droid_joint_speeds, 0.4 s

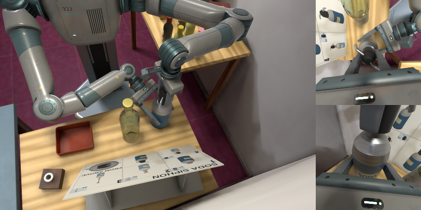R joints 66 -3 -98 112 4 -82 82, 525 269 85, 71 53 -47, 60 -80 0, 92. L joints 98 52 -84 120 101 -98 -7, 509 258 216, 0 0 -100, -97 -23 0, 49. Torso joints 646. Base. Camera 906 79 922, -46 18 -87, 24 97 8

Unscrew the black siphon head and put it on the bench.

[0.00, 0.00, 0.00, 0.00, 0.00, 0.00, 0.00, 0.36, 0.08, 0.01, -0.11, 0.02, 0.01, 0.06, 2.11, 0.69, 0.002, 0.000, 0.000, 0.000]
